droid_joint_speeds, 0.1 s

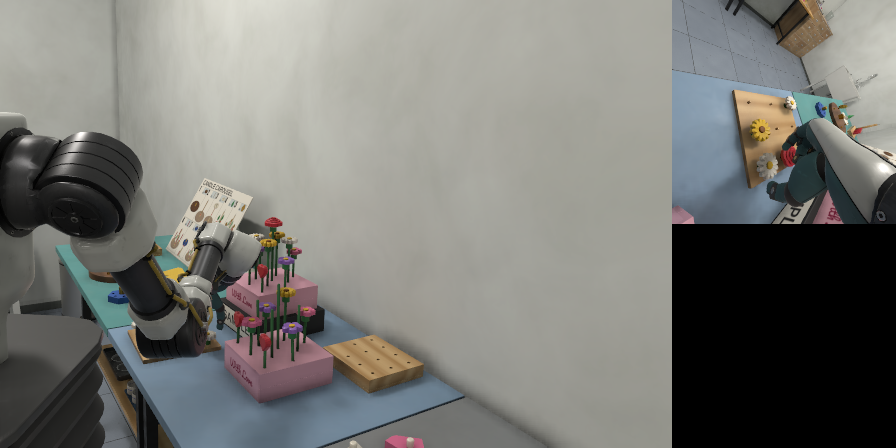R joints 34 7 77 37 -85 -74, 593 -201 64, 25 -8 -97, 32 95 0, 33, tips 15 14 125, 15 80 126, 6 43 74, -10 40 66, -22 39 59. Torso joints 362. Base. Camera -632 -452 587, 98 -3 -22, -2 -100 5

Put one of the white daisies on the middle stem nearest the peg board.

[-0.03, -0.01, -0.07, 0.00, 0.08, -0.05, 0.66, 0.000, 0.000, 0.000, 0.000, 0.000, 0.000, 0.000, 0.000, 0.000, 0.000, 0.000, 0.000, 0.000, 0.000, 0.000, 0.000, 0.000, 0.000, 0.00]
